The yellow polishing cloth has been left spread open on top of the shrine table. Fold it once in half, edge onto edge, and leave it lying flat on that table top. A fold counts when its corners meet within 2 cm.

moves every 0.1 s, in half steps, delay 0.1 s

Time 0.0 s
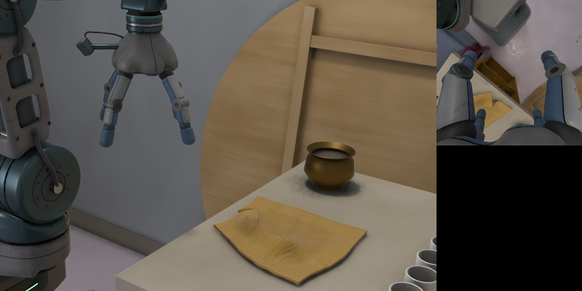C521 R475583506500600500557500582160t500407658i593500658m500593658r407500658e433522448

hold
Ri503500499r497500499
Ri511500495r489500495
Ri518500490r482500490
Ri522500486r478500486
Ri515500490r485500490
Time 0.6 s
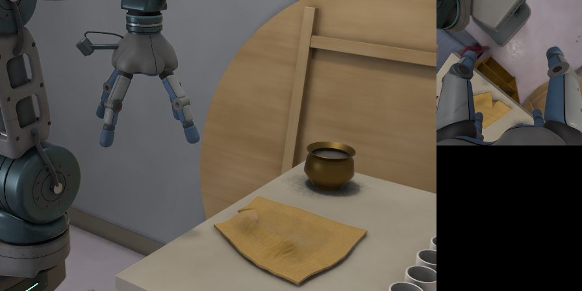C521 R475583506500600500557500582160t500407658i609500649m500593658r391500649e433522448

Ri512500491r488500491
Ri508500494r492500494
Ri506500495r494500495
Rt500501500i504500496m500499500r496500496
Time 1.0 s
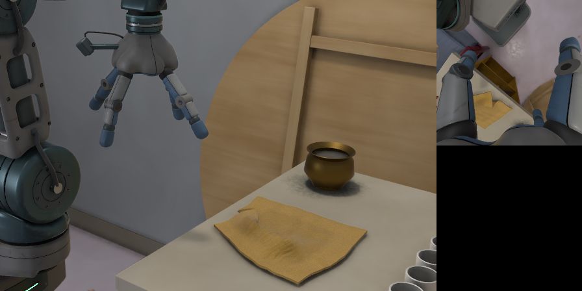C521 R475583506500600500557500582160t500407658i622500640m500593658r378500640e433522448

R512504496t500512500m500488500
R531508493
R552514489t500511499m500489499
R566520487t500511499m500490499
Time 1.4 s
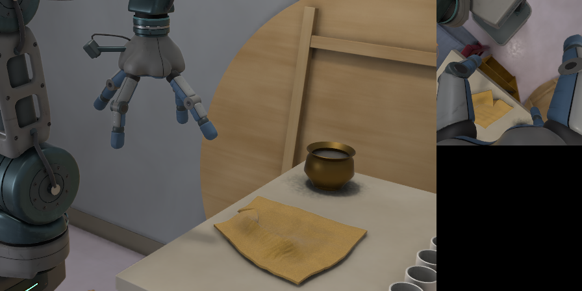C521 R483585505500600500557500582141t500420657i624500638m500580658r376500638e435522450

R575524486500498500500t500512500m500489500
R578524485t500504500m500498500
R576528484t500508501i499500501m500488501r501500501
R574530483t500503500i501500500m500495500r499500500
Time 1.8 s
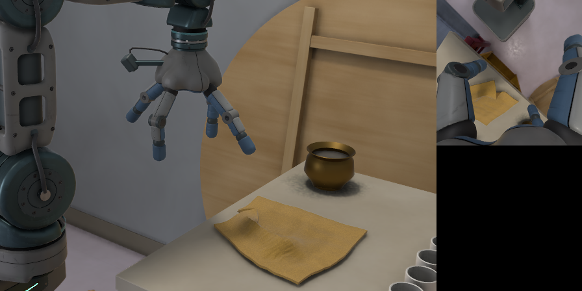C521 R497590502499600500557501582125t500429658i624500638m500573658r376500638e443522456

R573534485t500503500
R573538487t500505500i500500501m500494500r500500501
R568542487t500514499i494500505m500481499r506500505
R564548488t500499500i499500500m500501500r501500500
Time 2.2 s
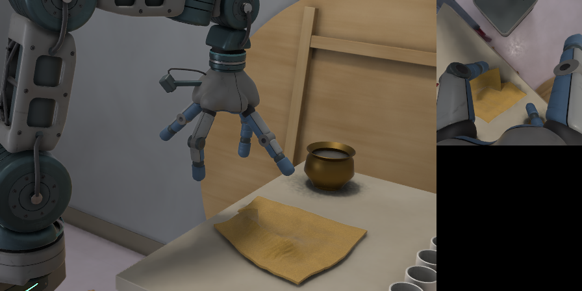C521 R514599499499600500557501582099t500441657i622500640m500559658r378500640e453524461

R554552490501498498500i501500499m500506500r499500499
R541556491
R526550494
R514542497
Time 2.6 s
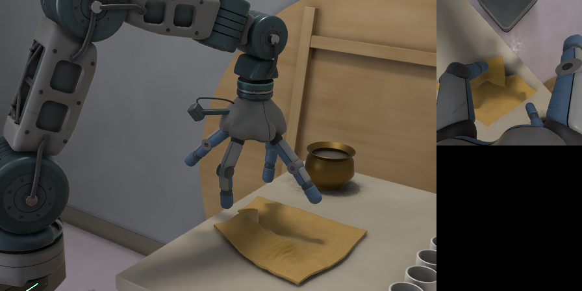C521 R522609497499600500556501583116t500432658i624500638m500567658r376500638e461527463

R504528500
hold
hold
hold
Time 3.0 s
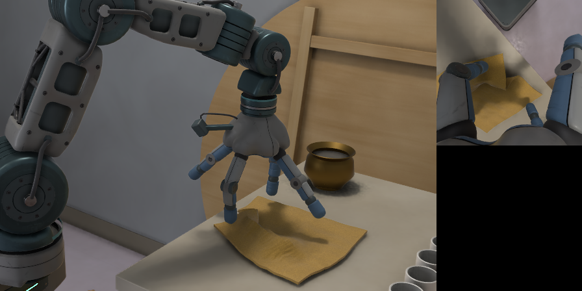C521 R522613497499600500556500583117t500432658i624500638m500568658r376500638e462527464

R500500500
hold
R500504500
R500508500
R500510500
R500510500499500497500
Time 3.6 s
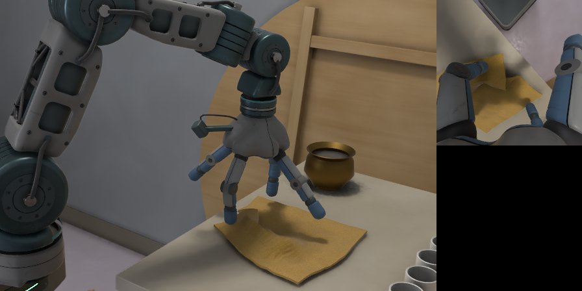C521 R523614497499600500556500583117t500432658i624500638m500568658r376500638e463528464

R500510500
R500510500
R500510500
R500510500
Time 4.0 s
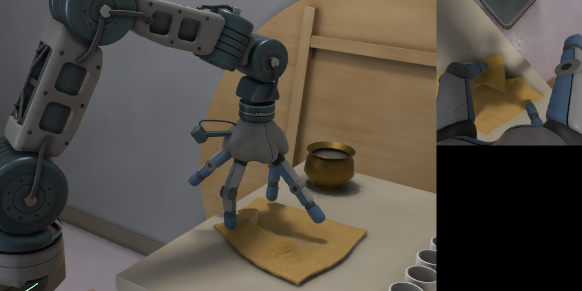C521 R523616497501600500556500583117t500432658i624500638m500568658r376500638e463528464

R499510502
R500510500
R500510500
R500510500
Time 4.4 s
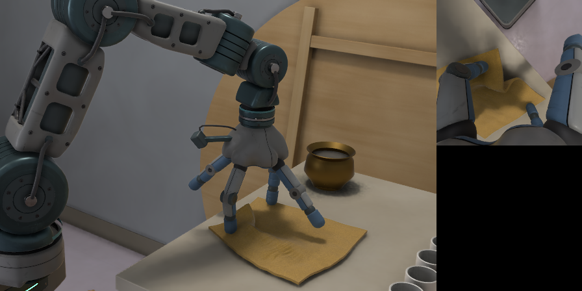C521 R523619497501600500556500583117t500432658i624500638m500568658r376500638e463528464

R500512500
R500500500
Rm500500499
hold
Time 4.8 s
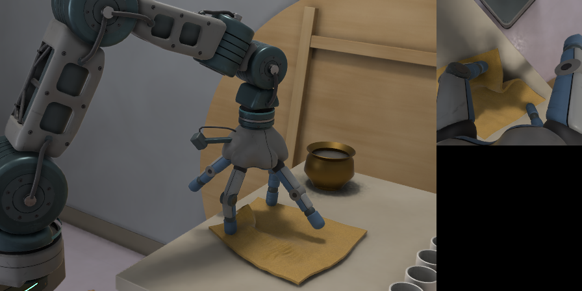C521 R523618497501600500556500583117t500432658i624500638m500568658r376500638e463528465

hold
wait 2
R498500499t500489499m500511500
R497502497t500474499m500526500
R496502494t500472498m500528499
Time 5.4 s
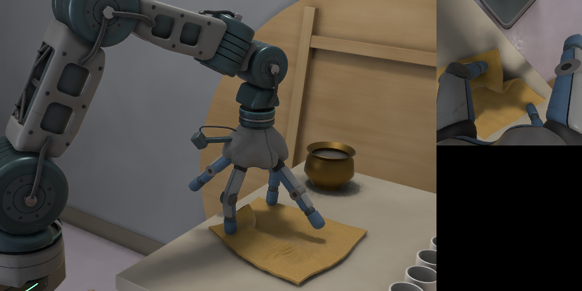C521 R523618497501600499556500583128t500426657i624500638m500573657r376500638e463528464

R496502494t500479497m500526495
R496504494t500488496m500516495
R496502494t500494498m500509497
R496500494502502501500t500499500m500501500
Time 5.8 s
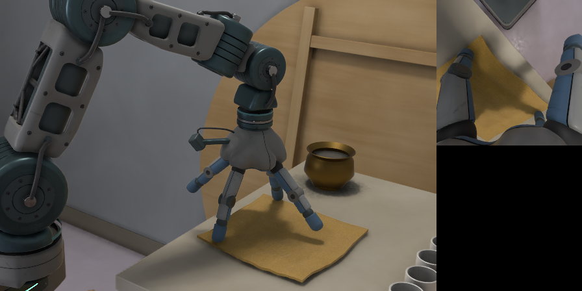C521 R522619496501600500556500583160t500399654i624500638m500603654r376500638e462528463

R496500494t500505503m500492504
R494502493t500508503m500490504
R494504493t500508503
R496504494t500507502m500494502
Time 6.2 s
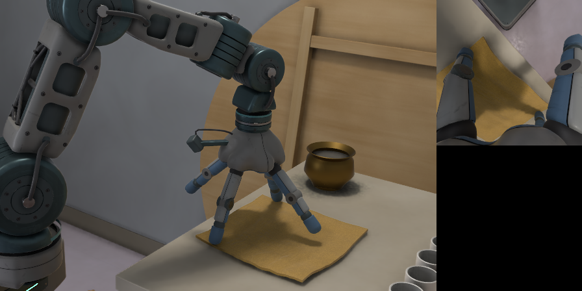C521 R521619495500600500557500583160t500402656i624500638m500597656r376500638e462527462

R496504494t500506502m500495502
R496504494500502500500t500506502m500495502
R496504494m500495502
R496504494t500504502m500495502
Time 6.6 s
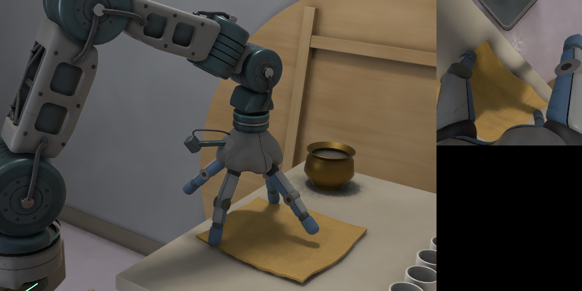C521 R520619494500600500557500582160t500407657i624500638m500595657r376500638e461527462

R494504493m500495501
Rm500495502
R497506497t500501500
hold
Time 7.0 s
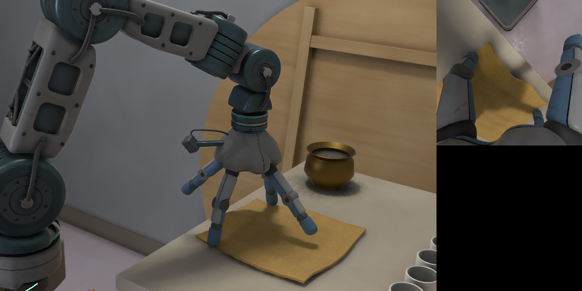C521 R519619493500600500557500582160t500409658i624500638m500593658r376500638e460527461

Rt500499500
Rt500499500
R500496500t500499500m500497501
R499484497t500499500
R499476497
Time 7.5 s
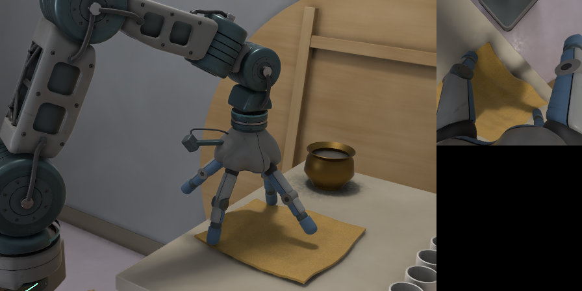C521 R519617493500600500557500582160t500408658i624500638m500591658r376500638e460526461

R499470497m500501499
R500474500m500503499
Rt500500499
R500496500
